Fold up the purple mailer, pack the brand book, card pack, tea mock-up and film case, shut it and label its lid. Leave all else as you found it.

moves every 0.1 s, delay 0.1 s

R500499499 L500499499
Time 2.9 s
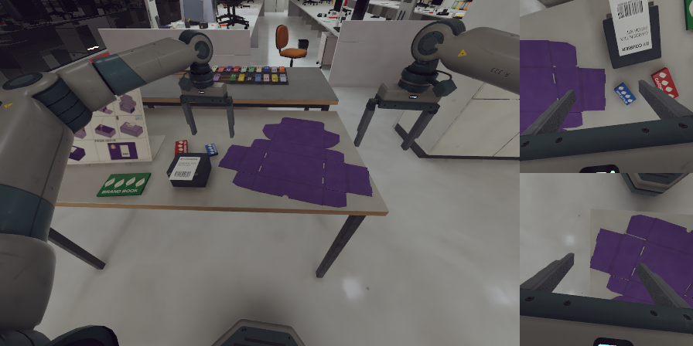C545 R592589366500600500401500511128e639533295 L458597393500600500401500511128e399542333 E507544

R500496499 L500496499
R500490499e498492502 L499490499e503492501
R499481499e498484502 L499481499e502484501
R499472499e498477503 L499473498e503477501
R499469498e497474503 L500469498e503474501
R500473499e498476503 L500473499e503476502
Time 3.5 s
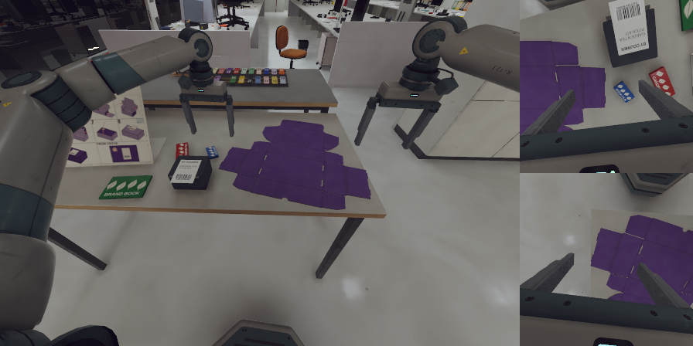C545 R592588366500600500401500511128e639532295 L458596393500600500401500511128e399541332 E507544

R500474499e498476503 L500474499e503476502
R499474499e498476503 L500475499e503476502
R499477499e499476502 L500477499e502477501
R499486498e499483502 L499485499e502484501
R500494499
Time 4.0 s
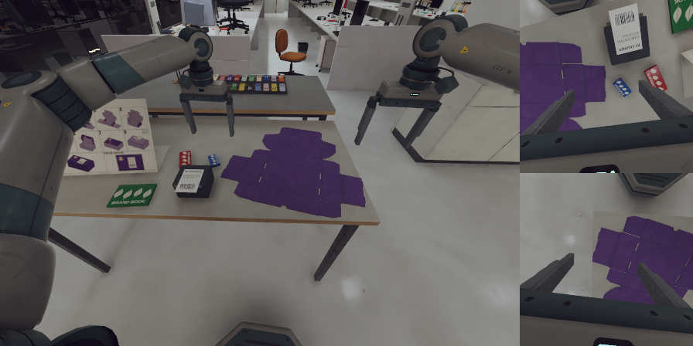C545 R592588366500600500401500511128e639533295 L458596392500600500401500511128e399541333 E507544

hold
hold
hold
hold
hold
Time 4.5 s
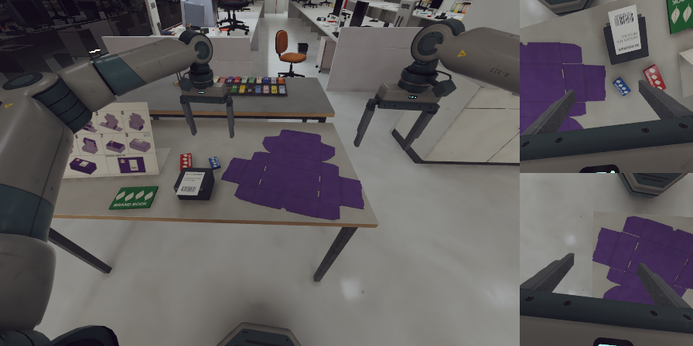C545 R592589366500600500401500511128e639533295 L458598393500600500401500511128e399542332 E507544

B503501499
L500499499 B510502496
B519503492
B529505488
B537507485
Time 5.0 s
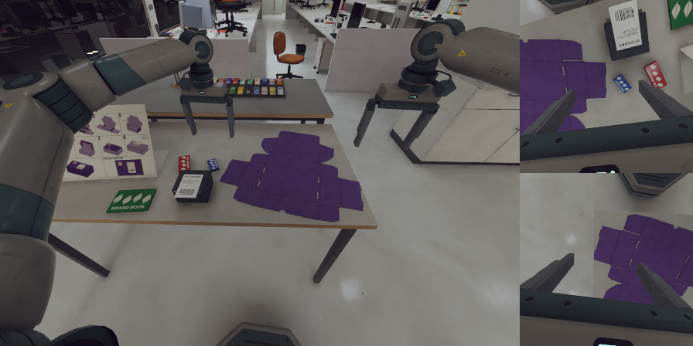C545 R592589366500600500401500511128e639533296 L458597393500600500401500511128e399542334 E507544

B542508483
B546508481
B548508480
B547508480
B544507482
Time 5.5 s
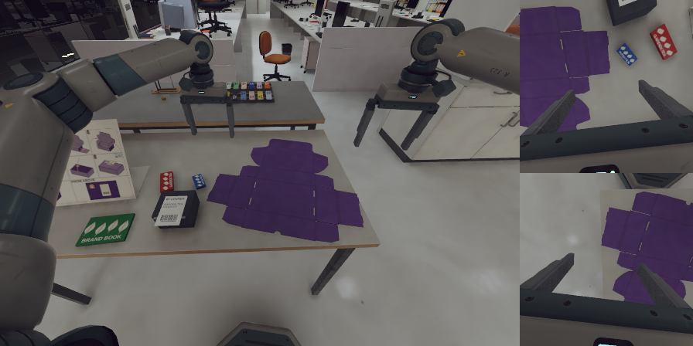C545 R592589366500600500401500511128e639533295 L458598393500600500401500511128e399542333 E507544

B540507484
B533506486
B525504489
B516503493
hold
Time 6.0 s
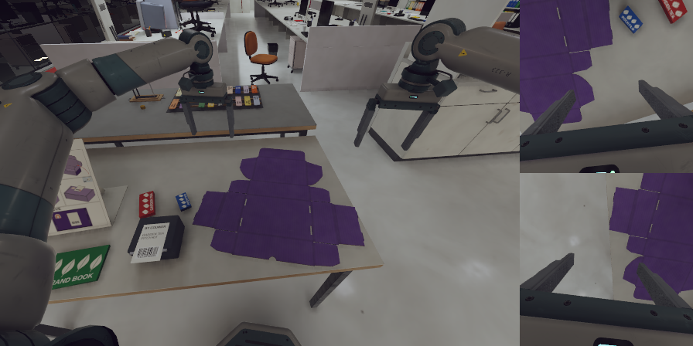C545 R592589365500600500401500511128e639533293 L458598392500600499401500511128e399542331 E507544

hold
hold
hold
R500501501
hold
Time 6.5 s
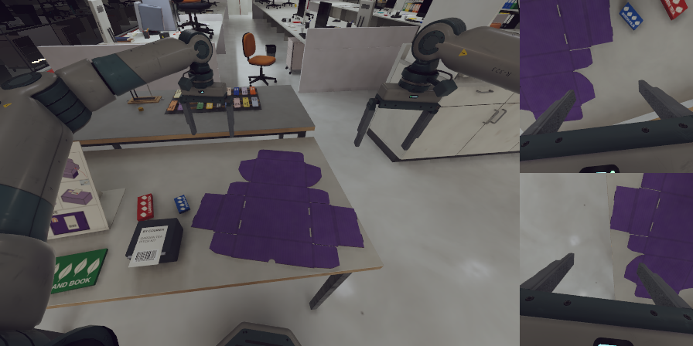C545 R592589366500600500401500511128e639533295 L458597393500600500401500511128e399542333 E507544

hold
hold
R490517481500500501460 L497508479500500499460
R481536464501500502460 L494519461500500498460
R475549452501500503460 L492526447500500498460
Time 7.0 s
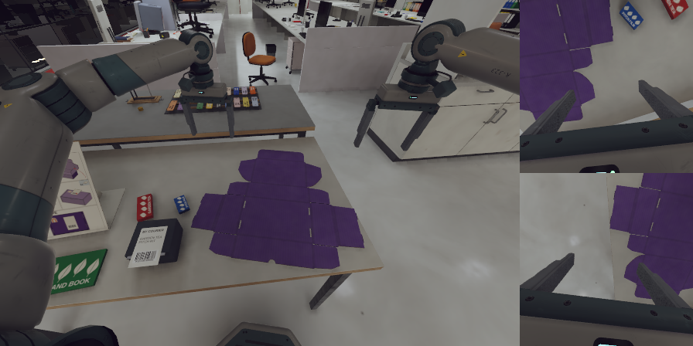C545 R591590364500600500401500511114e640534294 L458598391500600500401500511124e397542332 E507544

R474549450501500503483 L492526444500500497477
R473550450500500504500 L492526444e466516480
R475548453500500504500 L492527445499500497500e468513479
R483533467 L493526445499501497500
R492516483 L493525448498501497500
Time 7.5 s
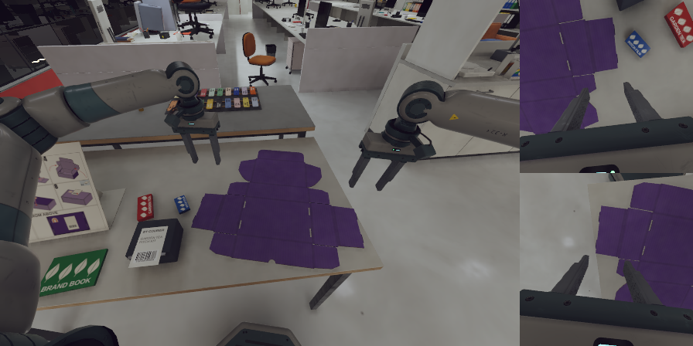C545 R581612345496600501401496511070e648545287 L455610370503600501401503511070e380550323 E507544

R497502495 L495516464
Re498496502 L497508482499500499500
hold
hold
hold
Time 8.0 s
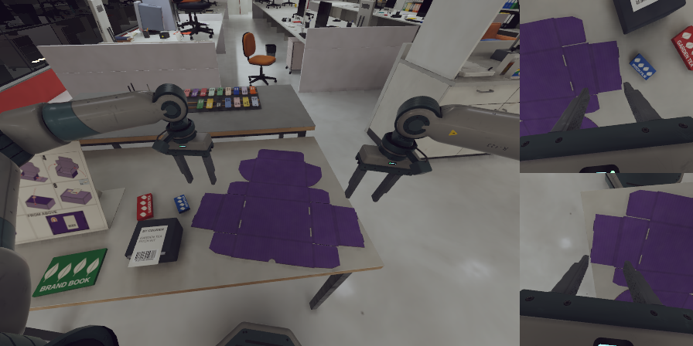C545 R578617339494600501401494511070e649546285 L453617353506600500401506512070e373553317 E507544

hold
hold
L500498499
R500498499
hold
L500499498
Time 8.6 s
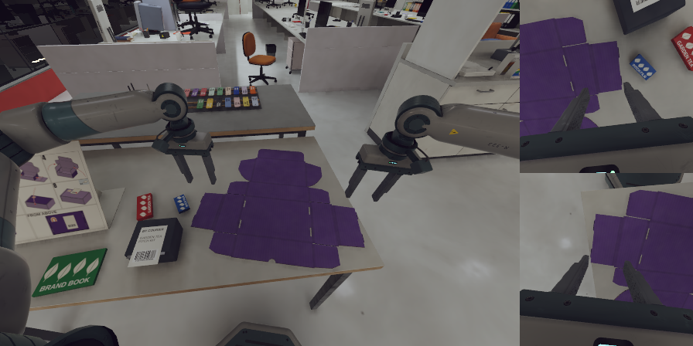C545 R578616339494600501401494511070e649546285 L453617353506600500401506512070e373553317 E507544

R500499498
hold
hold
R501519496 L498519496
R502539493 L497538494
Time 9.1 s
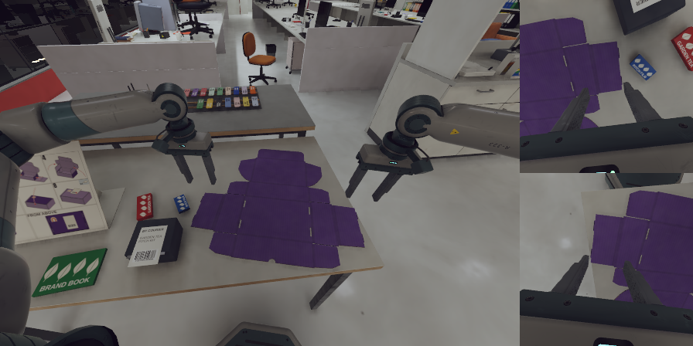C545 R578617338494600501401494511070e649545285 L453617353506600500401506512070e372553317 E507544

R503553490 L495552491
R502554490 L495553491e497524495
R502554489 L495554490e496523494
R502551490 L495551491
R502539493 L497539494
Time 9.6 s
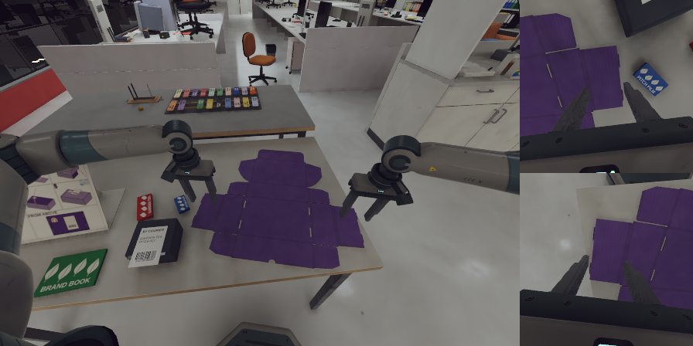C545 R579641334494600501401494511070e651557284 L451641349506600499401506512070e371563314 E507544

R500524497 L499525497
R500512499 L501513499
R499508498 L501508499
hold
hold
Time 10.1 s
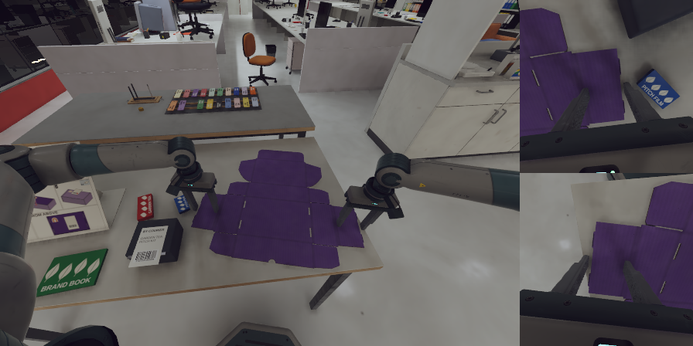C545 R580650334494600501401494511070e650563284 L451650349505600500401505512070e371569314 E507544

hold
L500503499
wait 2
R497501499 L503501498
R495500498 L505499497
R492499499 L508499497
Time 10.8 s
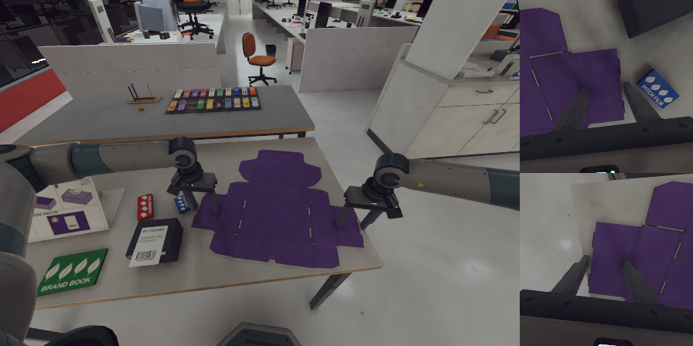C545 R580650334495600501401495511071e650563285 L451650349505600500401505512070e371569315 E507544

R490499499 L510499497
R492498499 L508498497
R495497499 L505497498
R495493499500500502500 L505493498
R494489500 L505489498
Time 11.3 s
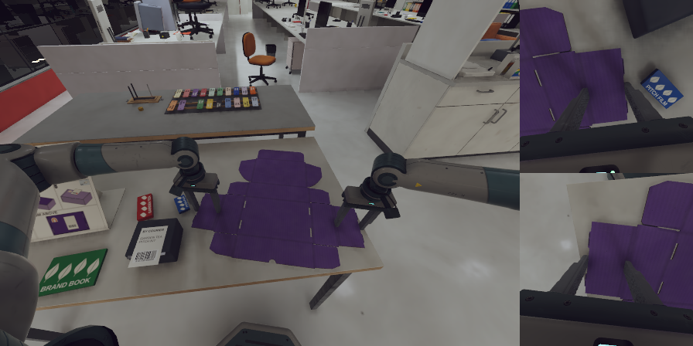C545 R578650333496600501401496511072e649563285 L453650348504600500401504511072e373569315 E507544

R493486500 L506485498
R492483500 L508483498
R489481500 L510481498
R487479501 L513479498
R484479501 L516479497
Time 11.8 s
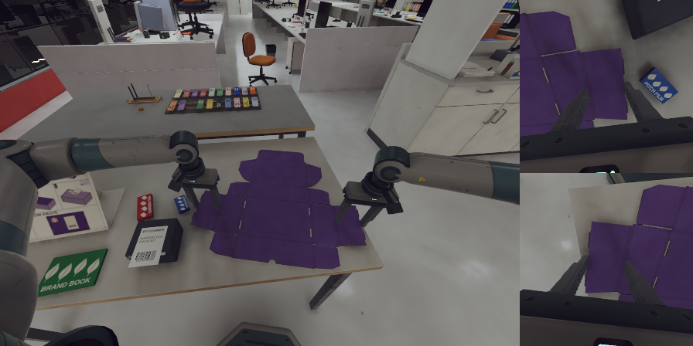C545 R577644333496600501401496512073e649560286 L454644348504600500401504511072e373567316 E507544

R481480502e492490511 L519480497
R478482502 L522482496
R475484502 L524485496
R474488503 L525488496
R478491504 L521491498
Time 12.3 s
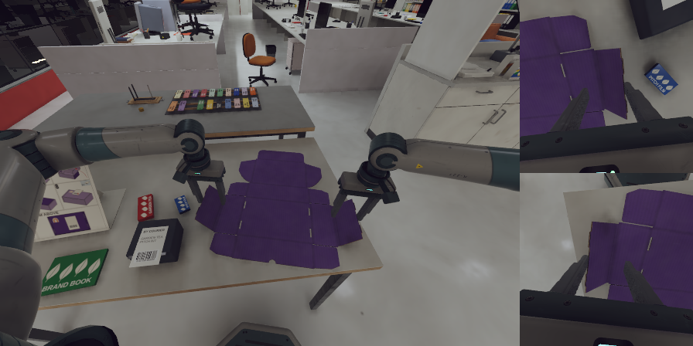C545 R571636335496600500401496512072e646556291 L460636348503600500401503511072e377564321 E507544

R501494508 L501494510e497495499
R524497517 L481497525
R526498535e504498496 L486498545
R511498552 L505497557
R497499564 L522500566500500499500
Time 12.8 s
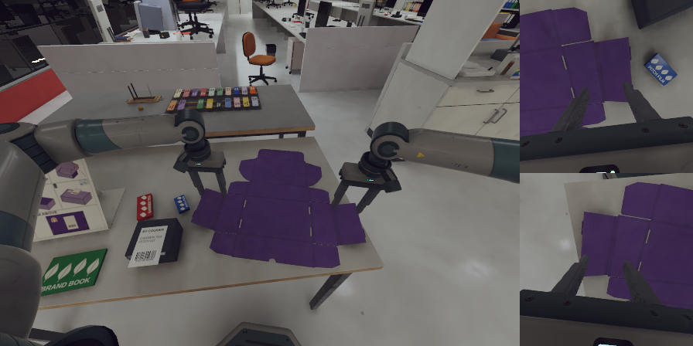C545 R573632341494600500401494512070e645554291 L459632355505600499401505512070e378561321 E507544

R492502570 L529503569
R489506569 L535507565
R487510567 L542511559e564504529
R485515565 L547515553
R484518564 L550518551
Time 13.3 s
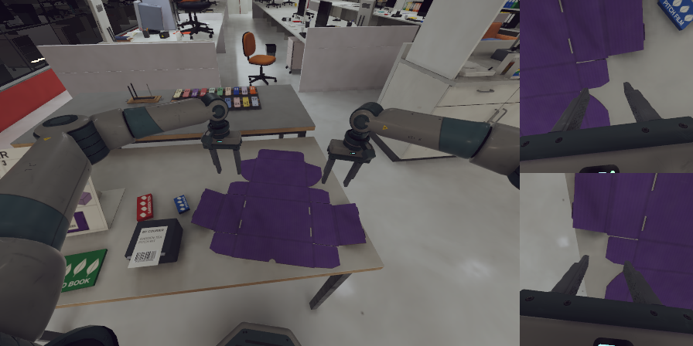C545 R570634371493600499401494511070e629556306 L472635384507600498401507511070e400563333 E507544

R483521561 L549519548
R484520557 L547519545
R488515541 L534513532
R493507521 L519506515
hold
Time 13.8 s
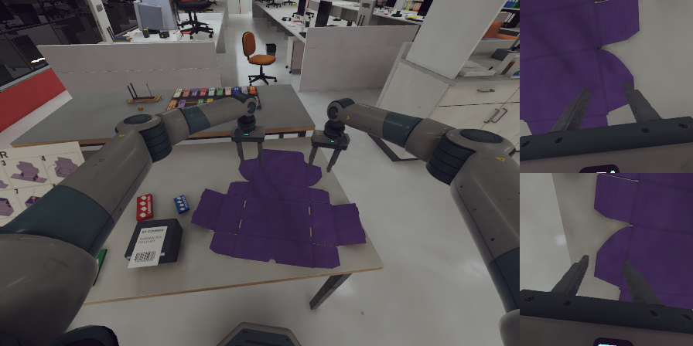C545 R563643396493600499401493511070e603563321 L491643405507600498401507511070e434567341 E507544

hold
hold
hold
hold
L501499499
